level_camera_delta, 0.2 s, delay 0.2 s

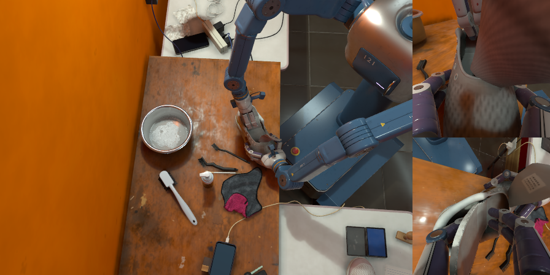R 135 1476 633, 31 90 -31, 9 -35 -93, 23, tips 0 -21 145, 12 20 147, -12 20 147. L 169 1538 568, -39 47 79, 90 0 44, 88, tips 0 52 145, 12 -54 146, -12 -53 147. Camera 1576, -3 93 36, 100 3 0

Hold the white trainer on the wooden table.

R500505500498500499487t500508500i500492500m500492500 L499500500500500500485t500465496i500534497m500533497
